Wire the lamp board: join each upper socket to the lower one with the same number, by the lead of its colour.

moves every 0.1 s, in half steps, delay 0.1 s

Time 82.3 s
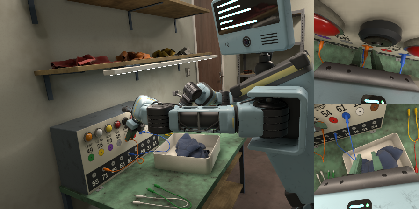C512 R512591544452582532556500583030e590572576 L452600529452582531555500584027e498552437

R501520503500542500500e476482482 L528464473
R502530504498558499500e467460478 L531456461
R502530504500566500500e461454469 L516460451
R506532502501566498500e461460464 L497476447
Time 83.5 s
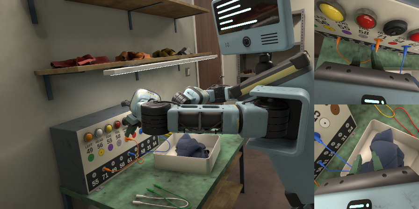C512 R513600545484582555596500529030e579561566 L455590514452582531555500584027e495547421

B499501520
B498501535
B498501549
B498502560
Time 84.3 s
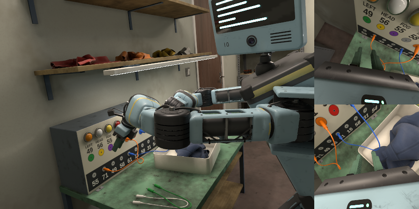C512 R495600513471582549585500552030e553561550 L446590469446582518532500595027e508547389

B497501566
B498501558
B499501548
B499501535
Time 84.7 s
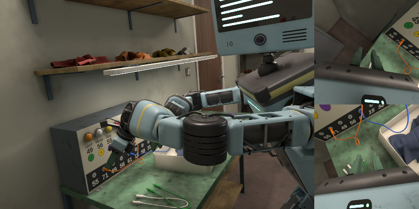C512 R487600482461582541572500570030e534561529 L448590429443582506511500599027e527547362

B499501520
hold
hold
hold
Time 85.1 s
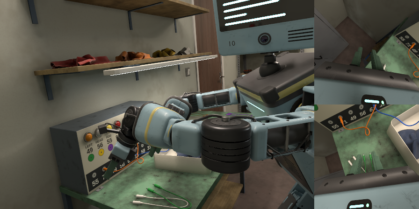C512 R485600474458582539568500573030e532561526 L450590419443582504506500600027e531547359

hold
hold
R501512498e501496503
R500528500e499488502
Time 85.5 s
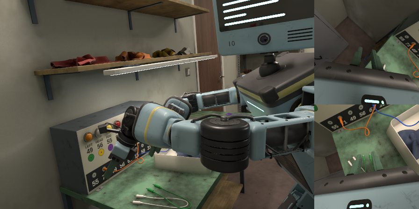C512 R485600475458582539568500573030e532561526 L450590420443582503506500600027e531547359

R500554500e498488499
R501578498e501512498
R499590497e503534495
R499590497e504544493
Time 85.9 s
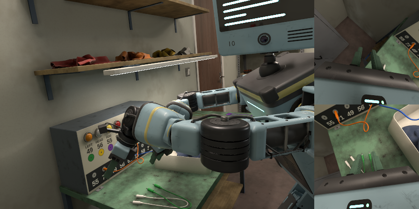C512 R485613474458582539568500573030e532562525 L450590419443582503506500600027e531547359

R500570500e504536493
R500548500e504526498
R500528500e503514499
R501520498
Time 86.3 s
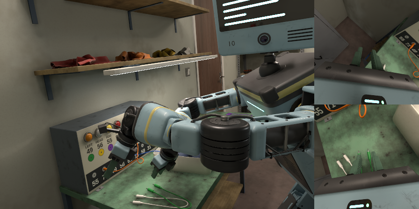C512 R485626475458582539568500573030e532568524 L450590419443582503506500600027e531547359

hold
hold
R500500500
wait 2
R499510504
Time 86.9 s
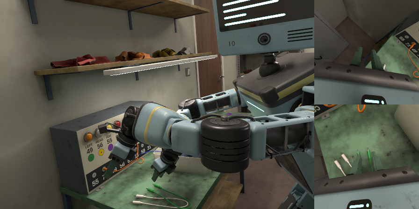C512 R485628474458582539568500573030e533569524 L450590419443582503506500600027e531547359

R499522509498502499500
R499534509
R498538506
R499534504
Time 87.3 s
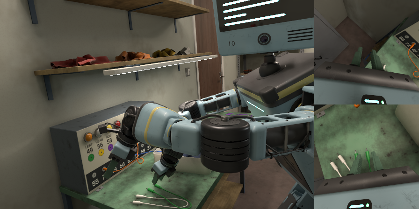C512 R485635476459582539569500572030e533573525 L450590419443582503506500600027e531547359

R502528501498500499500
R500518500
R499510502
R500504500
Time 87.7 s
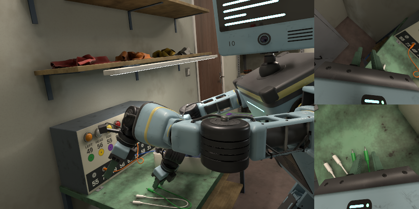C512 R485639476459583539569500572030e534575524 L450590419443582503506500600027e531547359

hold
R500500500500500500470
hold
hold
hold
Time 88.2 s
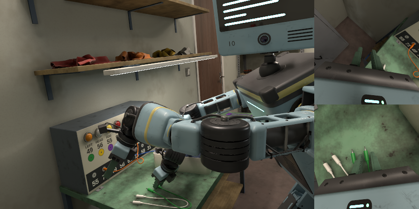C512 R485639476459583539569500573016e534575524 L450590419443582503506500600027e531547359

hold
hold
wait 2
R500486500 L503504499499498497500
R500466500e495476504 L509508497500494493500
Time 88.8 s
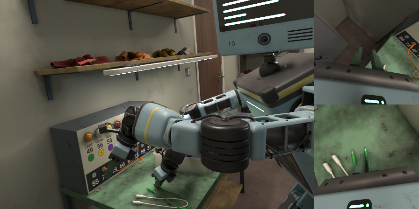C512 R485638476459583539569500573010e534575525 L450590419444583503505500600027e531547359

R498436496502492501500e492458509 L518516495501488484500
R492412490502482504500e490448515 L524524492501480477500
R487400479502464504500e493440522 L534534492500474468500
R482394469506446506500e496434527 L543536493501470462500
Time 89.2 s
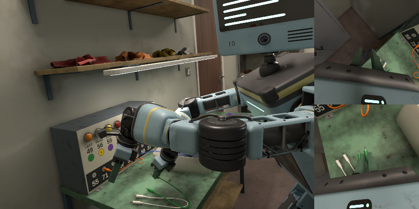C512 R484621474453582533558500582010e532564528 L455595418458591497492500600027e529547362

R480388458505434511500e500430532 L548536496506466458500
R483386450502426511500e504432537 L552540499509464458500
R485384447502424511500e508436542 L551536503514464458500
R491380446502422511500e512438539 L551532510515466460500
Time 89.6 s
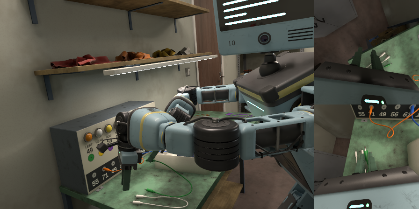C512 R480596464436577505509500600010e533550535 L466603418489599497466499594027e528550366

R498366443499424512500e514442536 L549530514518466459500
R502346443497426512500e516440530 L545524516520464460500
R506342451497440508500e516436516 L544528520523464462500
R506340463498456506500 L542522524525466466500
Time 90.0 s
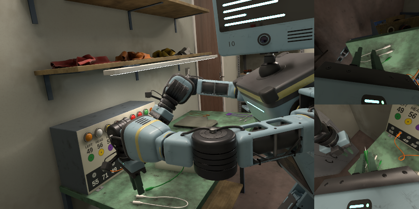C512 R480565452437572470458501591010e536536541 L476609421517598512443500582027e528557367

R504362476499474504500 L536518525527466467500
R502396489499488502500 L534520525530464467500
R499420497 L528512531532464471500
R498440499e509466487 L525512531533464472500
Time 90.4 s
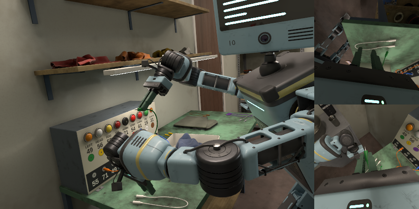C512 R481540449440570462447501585010e538527538 L483612427532586539423500564027e530565363

R500462500 L520510531536464476500
R499478502 L516508530537466477503
R500494500 L511504527537468481500e528540466
R499510502 L510510524532472485500
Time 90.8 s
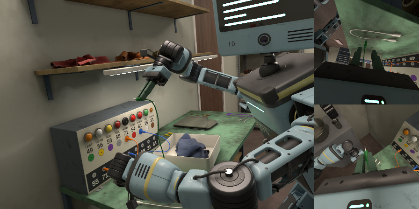C512 R481535449440570462447501585010e539523537 L487614433532566568410500543030e535576356

R500516500 L509512518526478491500
R500516500 L512518518519484493500
R500512500 L513522516511490495500
R499512502 L514526519
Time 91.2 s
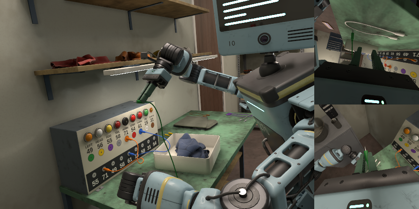C512 R481538449440570462447501585010e539524538 L489618437526554580405500531030e540583352

R499512502 L513526521503500499500
R499512502 L511522522502500501500
R500512500 L508516520
R501510498 L506512516
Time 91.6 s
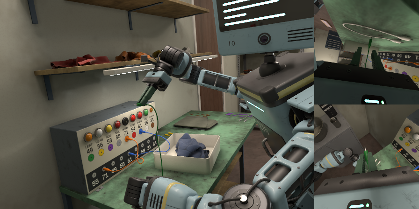C512 R480540449440570462447501585010e538526538 L492622442526553581405500530030e541586354

R500510500 L505510511
R500510500 L503506507
R500508500
hold
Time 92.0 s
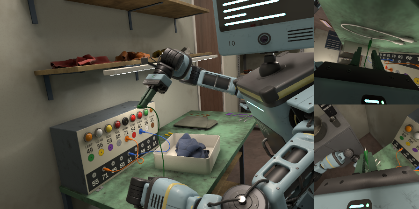C512 R480542449440570462447501585010e538527539 L492624443526553581405500531030e540587354

hold
hold
hold
hold
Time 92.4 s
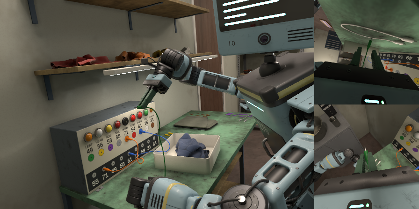C512 R480543449440570462447501585010e538527539 L492624443526553581405500531030e540587354

hold
L499498502
hold
L499500502
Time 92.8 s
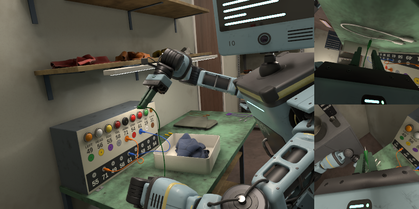C512 R480542449440570462447501585010e538527539 L492623444526553581405500530030e540586354

hold
hold
L502510516499500504504
L503520531499500509500
L506532545500500514500
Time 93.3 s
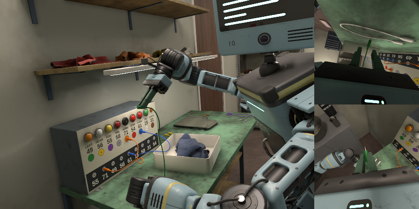C512 R480542449440570462447500585010e538527539 L492624445525553581405499530033e540587355

L504538548499498519500
L506534545499498516500
L506524538499500512500e496506517
L505512528
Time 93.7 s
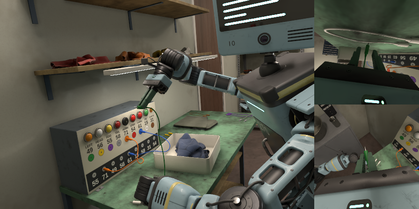C512 R480542449440570462447500585010e538527539 L493632455518556581405487530034e540591360

L503504517
L503500507
hold
L500500500
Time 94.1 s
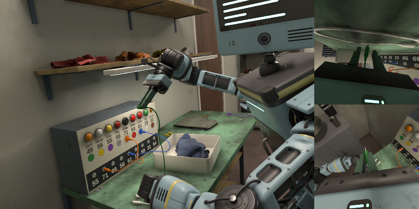C512 R480542449440570462447501585010e538527539 L494633459517557581406486530034e539591361

L498500499500500500466
L500500500
hold
L500500500
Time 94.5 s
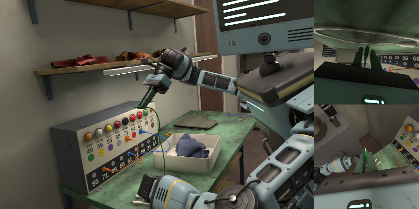C512 R480542449440570462447501585010e538527539 L494633459517557581406486530011e539591361

hold
hold
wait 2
R504510508501508498500 L500484500
R508524520502518497500 L500464500
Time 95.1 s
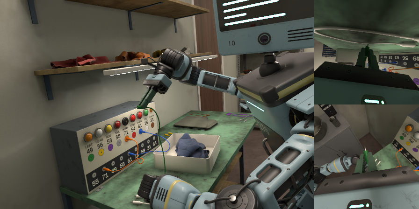C512 R480542449440570462447501585010e538527539 L494633459517557581406486530011e539591361

R516546537503536495500 L498436499
R525568553503552492500 L501416498497502501500
R534584564502564489500e501502503 L501406491491508503500
R541592571503570488500e497504498 L502408479482516505500e473428496
